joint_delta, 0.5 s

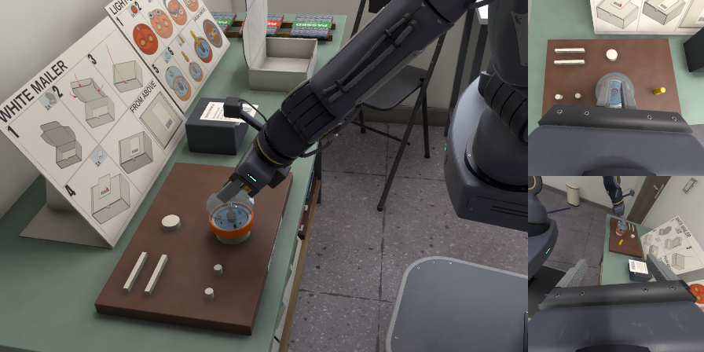R joints 6 18 3 98 45 74 43, 446 -88 317, 0 90 -43, 89 20 40, 110. L joints 41 19 10 113 34 5 111, 491 421 120, 64 3 -77, 6 -100 0, 17. Torso joints 496. Base. Camera 149 1024 670, 33 -72 -61, -92 -38 -5

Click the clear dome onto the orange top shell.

L542523546502505475480483 B500500500
